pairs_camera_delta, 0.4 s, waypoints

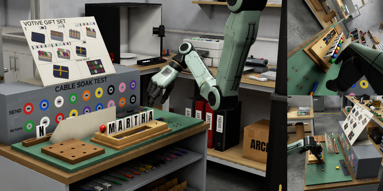R 60 29 2035, -30 85 44, -65 15 -74, 41, tips 19 15 149, 20 97 151, 8 53 89, -14 48 80. Base. Camera 627, 1 -97 -24

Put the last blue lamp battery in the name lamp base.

position x=+16 y=+33 z=+59 rotation rx=-0.1 ry=+0.9 rz=-1.4 grip=+1 thumb thumb_x=+0 thumb_y=+0 thumb_z=+0 index index_x=+0 index_y=+0 index_z=+0 middle middle_x=+0 middle_y=+0 middle_z=+1 ring ring_x=+0 ring_y=+0 ring_z=+0 | base forward=+0 left=+0 turn_left=+0.0
